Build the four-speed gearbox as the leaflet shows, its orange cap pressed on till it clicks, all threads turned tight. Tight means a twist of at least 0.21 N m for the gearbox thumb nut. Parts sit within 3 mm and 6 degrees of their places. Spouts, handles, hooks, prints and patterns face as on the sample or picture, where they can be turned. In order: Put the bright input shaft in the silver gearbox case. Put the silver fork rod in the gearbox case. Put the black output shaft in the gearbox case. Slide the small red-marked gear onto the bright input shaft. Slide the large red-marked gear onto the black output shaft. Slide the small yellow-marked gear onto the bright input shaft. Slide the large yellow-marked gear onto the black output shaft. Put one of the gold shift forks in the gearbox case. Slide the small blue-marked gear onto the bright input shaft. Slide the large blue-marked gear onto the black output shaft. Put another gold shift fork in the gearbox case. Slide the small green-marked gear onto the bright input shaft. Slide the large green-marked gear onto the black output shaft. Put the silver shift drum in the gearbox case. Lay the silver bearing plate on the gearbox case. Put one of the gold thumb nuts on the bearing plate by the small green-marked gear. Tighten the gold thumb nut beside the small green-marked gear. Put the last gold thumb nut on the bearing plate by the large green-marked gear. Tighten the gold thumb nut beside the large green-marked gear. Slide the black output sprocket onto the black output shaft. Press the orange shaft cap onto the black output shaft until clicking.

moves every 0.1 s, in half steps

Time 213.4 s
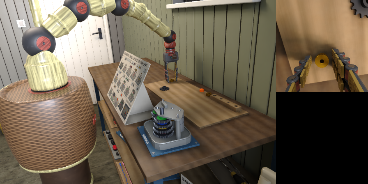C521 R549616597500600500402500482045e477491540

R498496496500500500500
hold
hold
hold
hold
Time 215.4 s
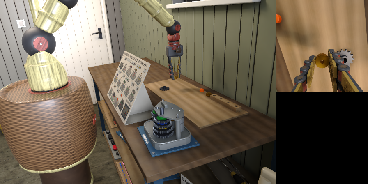C521 R549598557500600500401500483027e474465519

R499474390500502502500
R499476392
R501476392
R499476390
R499476390498502500500
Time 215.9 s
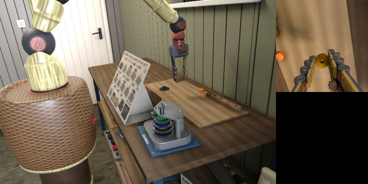C521 R549593528500600501401500484027e473456503

R499476390
R499476390
R499476390
R493476390498502500500
R485476393
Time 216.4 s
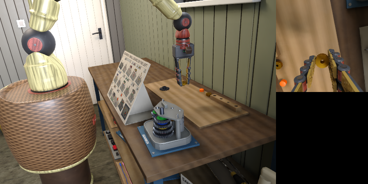C521 R549587498500600501401500486027e470449488

R471476395
R457476400
R445478407498502500500
R436478411
R426478418
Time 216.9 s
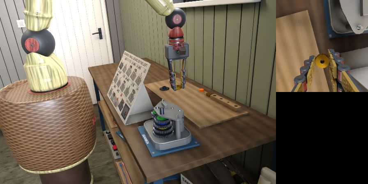C521 R535582473500600501401500487027e460441475

R422480424
R422482428498502502500
R429486433
R450502454
R471516475
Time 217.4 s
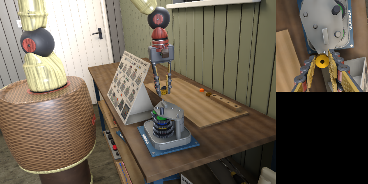C521 R518580457500600500401500488027e448434468

R488514491
R498504498
hold
hold
hold
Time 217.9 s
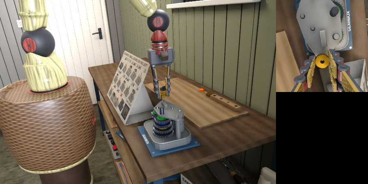C521 R518582456499600500401499488027e448434467

hold
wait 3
R498500500
R498504502
R498508502
R498508500
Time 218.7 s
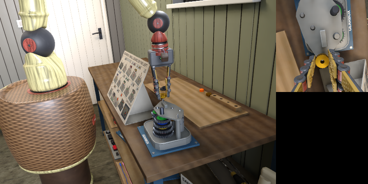C521 R518583456499600500401499488027e449435467

R498508498
R498508498
R496510500
R498510500
R498506500
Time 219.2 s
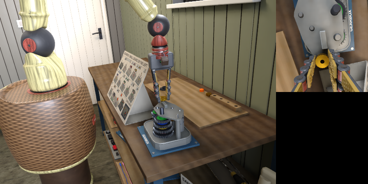C521 R518587456499600500401499488027e451437467

R498496500
hold
hold
hold
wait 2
R498496502500542500500
